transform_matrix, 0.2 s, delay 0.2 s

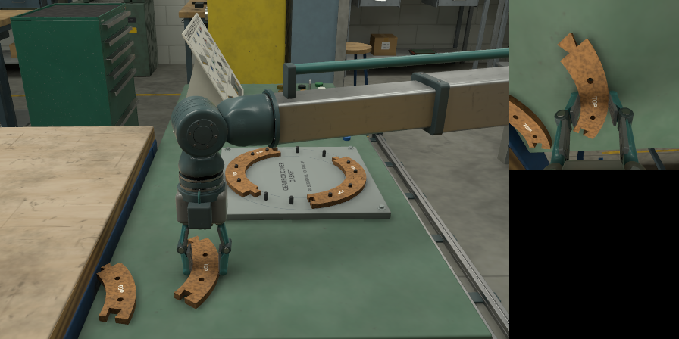R 935 217 17, 0 0 -100, -100 2 0, 42. Base. Camera 870 862 473, -2 -91 -42, -100 2 0
matrix: -0.021 -1.000 0.002 0.935 -1.000 0.021 -0.002 0.217 0.002 -0.002 -1.000 0.017; gripper: 0.042
base: 0.000 0.000 0.000

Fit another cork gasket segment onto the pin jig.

matrix: 0.078 -0.993 0.091 0.918 -0.997 -0.077 0.018 0.181 -0.011 -0.092 -0.996 0.079; gripper: 0.032
